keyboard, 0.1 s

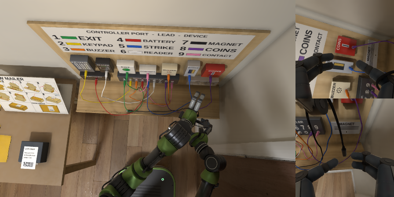R 228 1091 134, 13 50 86, 99 -11 -9, 27, tips 0 -23 129, 12 22 130, -12 22 130. L 215 941 220, 50 14 86, 8 98 -20, 48, tips 0 33 130, 12 -32 131, -12 -32 131. Base. Camera 1268, -2 98 22, 100 2 0

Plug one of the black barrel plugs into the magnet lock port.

R> w6 l1 x2 thumb 0 -2 2 index 0 1 1 middle 0 2 2
